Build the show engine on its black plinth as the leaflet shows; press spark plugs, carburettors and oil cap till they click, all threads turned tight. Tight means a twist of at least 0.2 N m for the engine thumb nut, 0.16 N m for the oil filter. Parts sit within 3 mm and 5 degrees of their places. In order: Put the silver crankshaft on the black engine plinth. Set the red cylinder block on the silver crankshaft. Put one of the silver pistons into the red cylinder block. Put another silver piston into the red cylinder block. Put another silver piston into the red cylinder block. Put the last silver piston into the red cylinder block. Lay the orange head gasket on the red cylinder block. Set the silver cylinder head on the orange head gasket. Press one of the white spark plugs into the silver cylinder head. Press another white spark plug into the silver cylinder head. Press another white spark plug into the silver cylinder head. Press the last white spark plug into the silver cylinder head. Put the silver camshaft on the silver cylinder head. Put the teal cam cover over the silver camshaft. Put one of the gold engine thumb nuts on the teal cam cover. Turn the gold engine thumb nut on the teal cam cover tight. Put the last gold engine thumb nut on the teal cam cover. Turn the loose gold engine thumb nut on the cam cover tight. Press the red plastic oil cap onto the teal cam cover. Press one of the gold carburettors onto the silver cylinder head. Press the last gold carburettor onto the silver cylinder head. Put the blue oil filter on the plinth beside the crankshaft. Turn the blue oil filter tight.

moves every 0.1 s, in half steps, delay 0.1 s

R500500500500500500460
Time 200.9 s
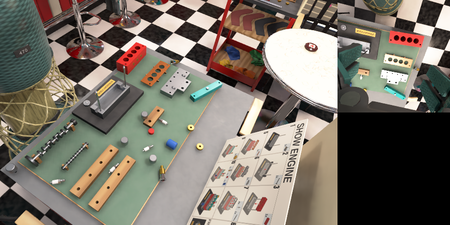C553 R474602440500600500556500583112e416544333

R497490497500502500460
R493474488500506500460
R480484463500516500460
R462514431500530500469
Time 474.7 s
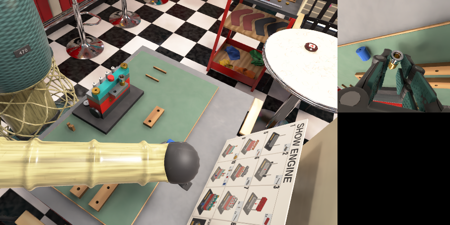C553 R507658327485593533419508441021e398579290

R467472544470418476500
R467470546473418472500
R466468549480416469500
R466468549492416466500
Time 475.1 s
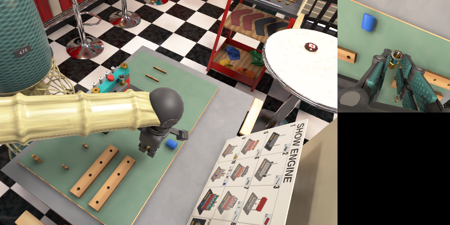C553 R500651337494600507471505404021e393567291

R466470547502416464500
R467470546510418461500
R466470549514418461500
R467470551515416463500
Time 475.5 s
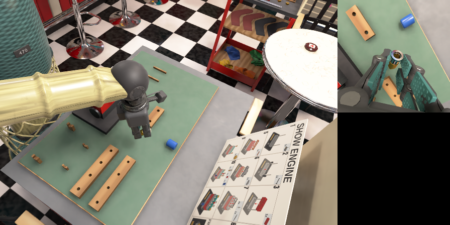C553 R492645347517598514535507407021e378570281

R469472550516416465500
R467472551523418471500
R466472549529420477500e471590462
R466472547535422485500e494594474
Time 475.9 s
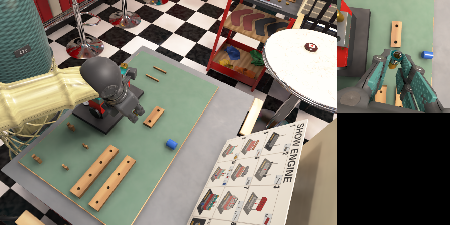C553 R485638358522589540584504445021e369584272

R467474546536422493500e516596487
R467472546538422497500e538584502
R467472546539422499500e553578512
R467472544539424501500
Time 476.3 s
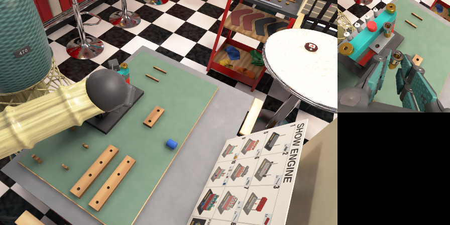C553 R477632368495575566600506502021e375601272

R467478544538426502500
R474500537531438502500
R481524527522454501500
R490534513513474501500
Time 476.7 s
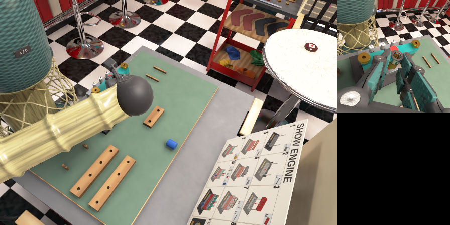C553 R472632375463559571589500546021e387613277

R495528504
R500514500
hold
hold
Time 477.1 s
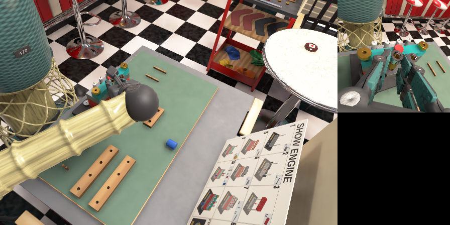C553 R471636376460557571587499550021e388617278

hold
R501504502
R502508504504502498500
R502512504
R500512500
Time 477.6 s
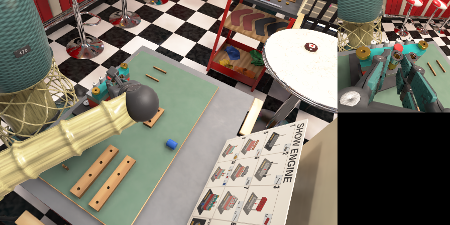C553 R471637376461557572587498549021e388618278

R500512500
R500514500
hold
hold
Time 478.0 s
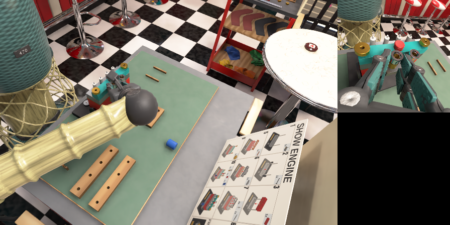C553 R471640376461556573587498549021e388619278

hold
R501504502
R500508500
R500510500
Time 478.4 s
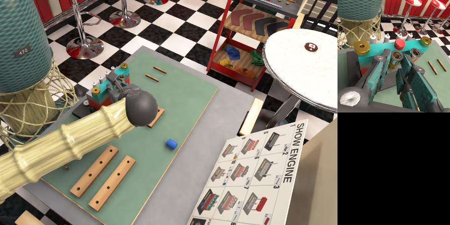C553 R471640376461556573587497549021e388620278

R500514500
hold
hold
hold
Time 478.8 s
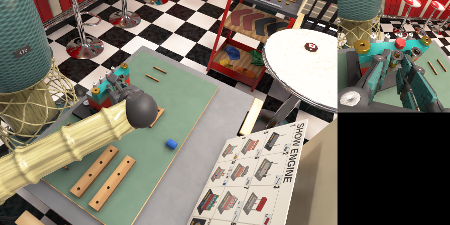C553 R471641376461556573587497549022e388620278

R499506503
R499502503
R499498503
R501496502
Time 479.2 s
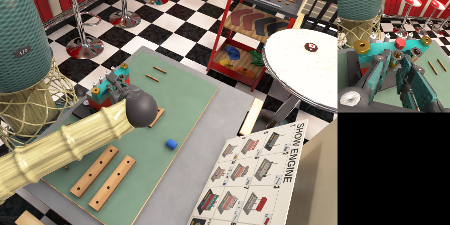C553 R471641376461556573587498549021e388620278

R500496500
hold
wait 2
R501502502
R501504502500500500510
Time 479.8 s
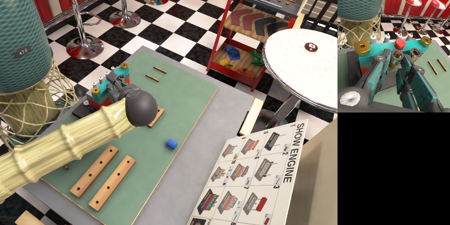C553 R471640376461557573587498549021e388619278

R500502500500500500508
R500500500
hold
hold
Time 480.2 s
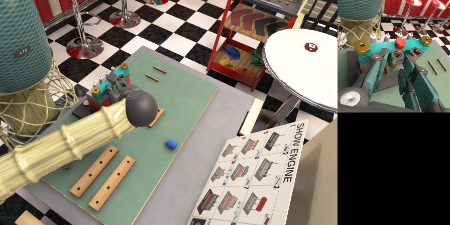C553 R471641376461557573587498549030e388620278

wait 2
R498484501
R500468500
R501454502
R501448502496500500500
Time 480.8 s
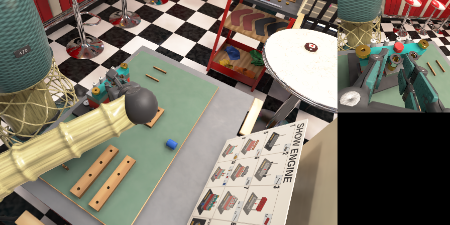C553 R471635376461557573587498549030e388617278

R499454503481506495500
R497470503464512487470
R495486504449516482500
R494498502437520479500
